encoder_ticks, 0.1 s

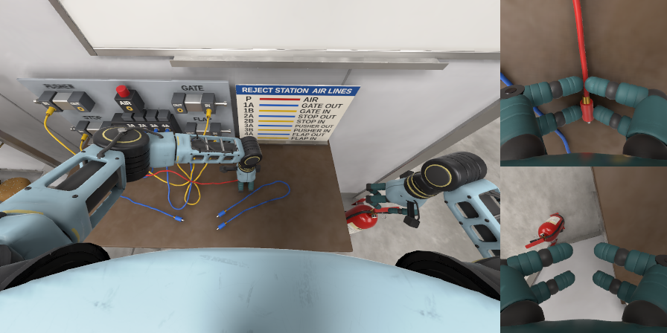R joints -38 51 25 131 55 -95 -55, 288 -387 131, 0 0 -100, 29 96 0, 20, tips 19 -18 109, 19 18 109, -19 18 109, -19 -18 109. L joints 63 11 -106 76 66 -70 -100, 412 31 -6, -1 10 -100, 99 11 0, 1, tips 19 9 108, 19 -8 109, -19 -9 108, -19 18 108. Torso joints 835. Base. Head 1 62. Camera 117 0 676, 47 1 -88, 2 -100 0
1613,2628,2336,3537,2675,962,1419,20,19,-18,109,19,18,109,-19,18,109,-19,-18,109,2769,2175,843,2912,2804,1250,910,1,19,9,108,19,-8,109,-19,-9,108,-19,18,108,835,0,0,2048,2062,2751

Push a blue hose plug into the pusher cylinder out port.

1613,2627,2336,3536,2675,962,1419,20,19,-18,109,19,18,109,-19,18,109,-19,-18,109,2769,2175,842,2911,2804,1250,910,21,19,19,109,19,-19,109,-19,-19,109,-19,18,109,834,0,0,2048,2062,2751
